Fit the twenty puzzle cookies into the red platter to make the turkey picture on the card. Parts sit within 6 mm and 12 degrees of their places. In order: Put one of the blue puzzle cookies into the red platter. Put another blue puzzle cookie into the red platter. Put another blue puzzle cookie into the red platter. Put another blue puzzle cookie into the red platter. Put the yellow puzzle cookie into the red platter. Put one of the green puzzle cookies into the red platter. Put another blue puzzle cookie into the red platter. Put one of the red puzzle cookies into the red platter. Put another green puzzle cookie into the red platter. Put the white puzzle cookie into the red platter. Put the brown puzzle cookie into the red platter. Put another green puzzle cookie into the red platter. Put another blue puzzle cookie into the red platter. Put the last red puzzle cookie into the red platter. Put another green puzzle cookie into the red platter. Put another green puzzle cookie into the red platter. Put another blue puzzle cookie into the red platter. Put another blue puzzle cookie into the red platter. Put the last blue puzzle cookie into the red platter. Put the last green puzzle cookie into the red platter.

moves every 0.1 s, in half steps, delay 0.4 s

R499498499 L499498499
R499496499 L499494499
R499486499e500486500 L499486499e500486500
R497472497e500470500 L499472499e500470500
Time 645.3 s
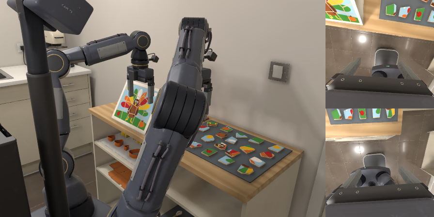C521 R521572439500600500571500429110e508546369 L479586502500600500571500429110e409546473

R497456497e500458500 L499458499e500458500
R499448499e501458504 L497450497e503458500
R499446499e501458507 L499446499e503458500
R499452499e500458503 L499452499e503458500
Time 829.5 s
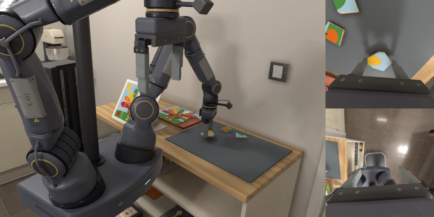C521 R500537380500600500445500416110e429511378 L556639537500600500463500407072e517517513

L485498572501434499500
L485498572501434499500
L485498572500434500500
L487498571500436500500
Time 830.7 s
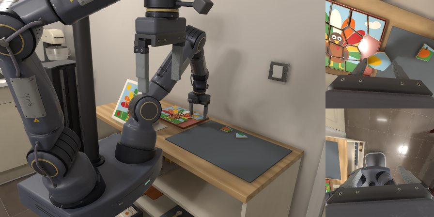C521 R500537380500600500445500416110e429511378 L549636580500600500584500446072e531529522

L497504509
L499500501
L499498499500500500500
hold
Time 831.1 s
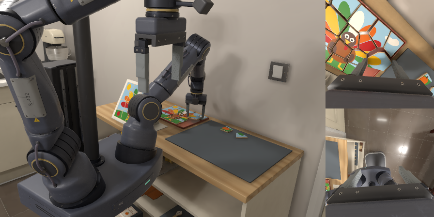C521 R500537380500600500445500416110e429511378 L547640591500600500597500476072e536537528

L497498500
hold
L497500497
L497504497
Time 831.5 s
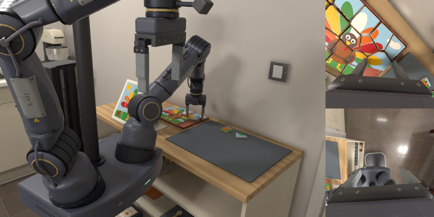C521 R500537380500600500445500416110e428511378 L547641592500600500598500480073e536538528

L497508497
L497510500
L497506500
L497502500500500500510
L497500497500500500506
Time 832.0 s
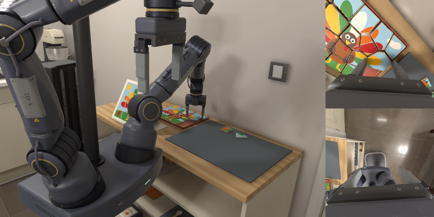C521 R500537380500600500445500416110e429511378 L547642592500600500598500480073e536538529

hold
hold
hold
hold
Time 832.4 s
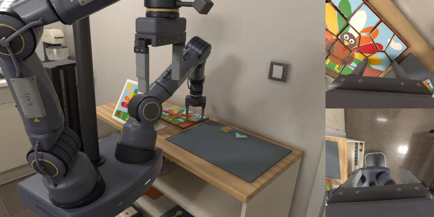C521 R500537380500600500445500416110e429511378 L547644592500600500598500480073e537539529

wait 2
L497486500
L499476499500500500488
L506476491500498500500e504492484
L517482483500494500500e507492479
L531482468500488500500
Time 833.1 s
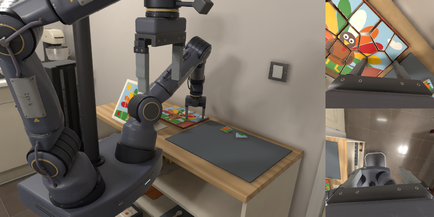C521 R500537380500600500445500416110e429511378 L547644592500600500598500480079e537539529

L542480454500484500500
L554482441500480500500
L566486430500478500500
L573492425500476500500
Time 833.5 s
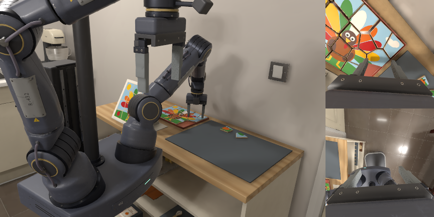C521 R500537380500600500445500416110e428511378 L549640590500600500598500481067e537537526

L570496426500474500500
L571498424500474500500
L568498427500474500500
L571498427499474499500
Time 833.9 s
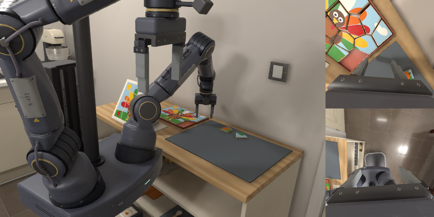C521 R500537380500600500445500416110e429511378 L560636578500600500600500495067e539533517

L571500427499476499500e526516447
L570506428500476500500
L566514430500476500500
L556520440500480500500
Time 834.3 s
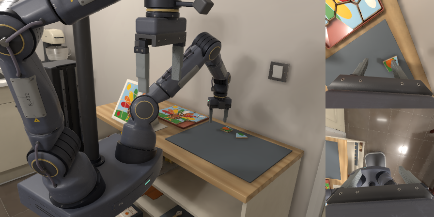C521 R500537380500600500445500416110e429511378 L575636563500600500599500514067e543533507

L543520453500484497500
L528516469500490497500
L515510481500494500500
L506504491
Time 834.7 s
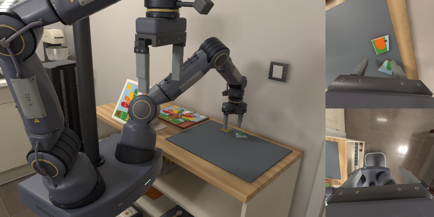C521 R500537380500600500445500416110e429511378 L590638548499600500595501531067e548538497

hold
hold
hold
hold
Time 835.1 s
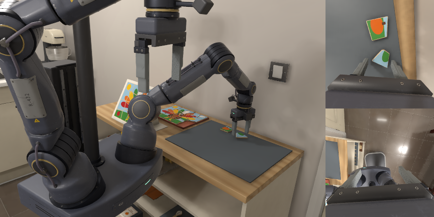C521 R500537380500600500445500416110e428511378 L598641541500600500592500539067e552541492

L497508500
L497516500499500499483
L497514500
hold
hold
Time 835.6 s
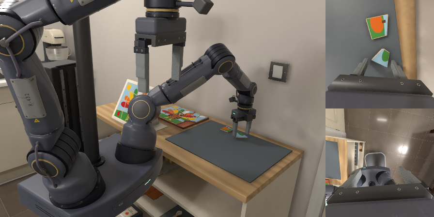C521 R500537380500600500445500416110e428511378 L598642540499600500592501539067e552542492

hold
hold
hold
hold
hold
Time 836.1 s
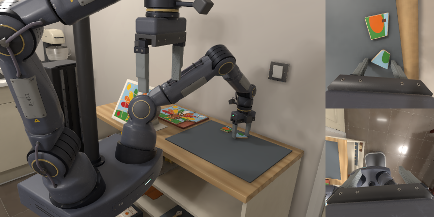C521 R500537380500600500445500416110e428511378 L598644540500600499592500539067e553543493

hold
L497486500501500499496
L496474501
L489470506500496500500
L478478512500492500500
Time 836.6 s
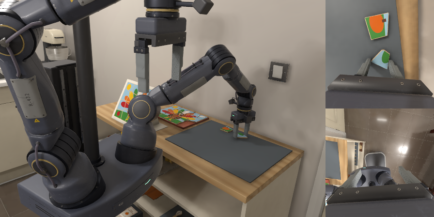C521 R500537380500600500445500416110e428511378 L598644540500600499592500539052e553543493

L465478522500488500500
L451474533500482500500
L433474543500476500500
L421480552500472500500
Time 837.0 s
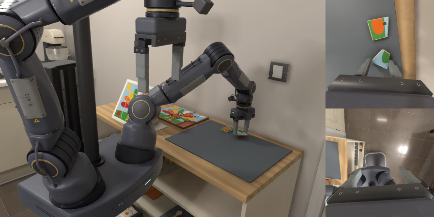C521 R500537380500600500445500416110e428511378 L597640541500600500591500541052e551541493

L414488556501470501500
L413496558501468501500e488488524
L413498558500468500500e489492526
L414498556500470500500
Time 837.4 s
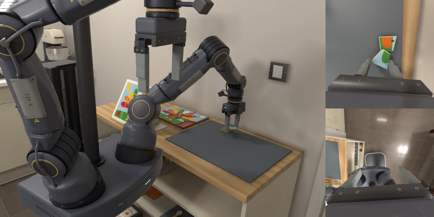C521 R500537380500600500445500416110e428511378 L586636549500600500585500553052e547535495

L414498556500470500500
L414500556500468500500
L413508558500468500500
L420514553500472500500
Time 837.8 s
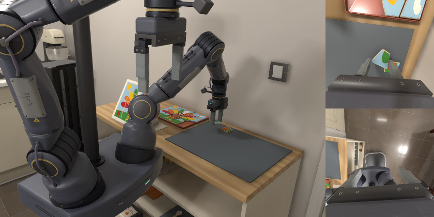C521 R500537380500600500445500416110e428511378 L566635562500600500569500573052e542532502

L431520545501476501500
L447522535501482501500
L464520523500488500500
L478512514500492500500
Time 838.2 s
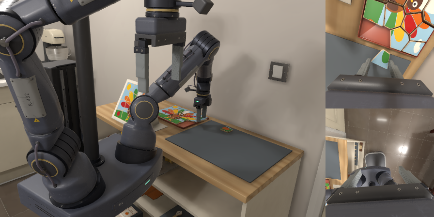C521 R500537380500600500445500416110e429511378 L549637574500600500551500586052e541533511

L489504506
L494500500
hold
hold
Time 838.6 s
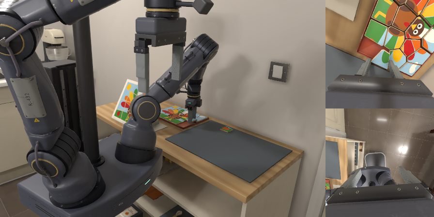C521 R500537380500600500445500416110e429511378 L541641579500600500543500590052e541535516

L499500499
L497504497
L496508499
L496510499
L497506500
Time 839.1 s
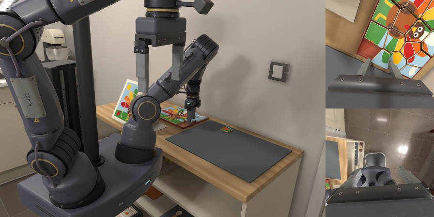C521 R500537380500600500445500416110e429511378 L541641580499600500542500591052e542536517

L499502499500500497510
L499500499500500497506
L499498499500500500500
hold
